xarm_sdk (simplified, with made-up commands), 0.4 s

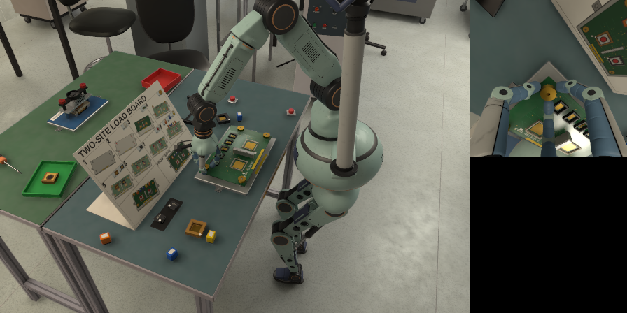R 366 262 50, 0 0 -100, 9 -100 0, 30, tips 0 -23 146, 20 11 146, -20 12 146. Base. Camera 69 1169 987, 15 -71 -68, -98 -21 1
arm.set_servo_cartesian([366.0, 262.1, 50.1, 179.9, -0.1, 5.4])
arm.set_gripper_position(181)
arm.move_thumb(0.0, -23.5, 146.2)
arm.move_index(19.6, 10.8, 145.7)
arm.move_middle(-20.5, 11.6, 146.3)
base.move(0.0, 0.0, 0.0)

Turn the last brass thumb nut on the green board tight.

arm.set_servo_cartesian([366.4, 262.4, 50.2, 179.8, -0.1, 59.3])
arm.set_gripper_position(203)
arm.move_thumb(0.0, -24.6, 146.0)
arm.move_index(21.5, 12.2, 146.2)
arm.move_middle(-21.4, 12.1, 146.3)
